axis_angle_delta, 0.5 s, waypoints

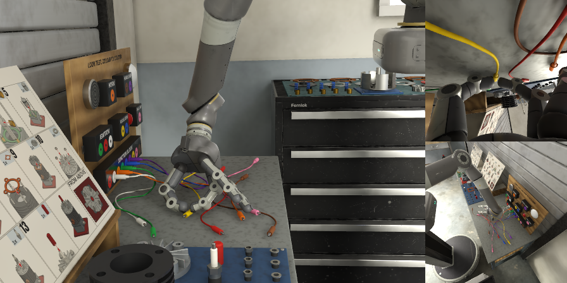R 555 192 12, -2 67 -74, -97 16 17, 6, tips 0 -16 158, 30 125 157, 0 13 160, -30 124 157. Base. Camera 275 1131 411, 22 -94 -24, -97 -22 -3

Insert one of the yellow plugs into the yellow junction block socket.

position: 0.0 0.0 -0.4; rotation: -0.24 -0.97 0.00 2.9; gripper: 0.0; thumb: 0.0 1.9 -1.3; index: 0.0 -0.7 0.6; middle: 0.0 -3.2 -2.3; ring: 0.0 -0.7 0.6
base: 0.0 0.0 0.0
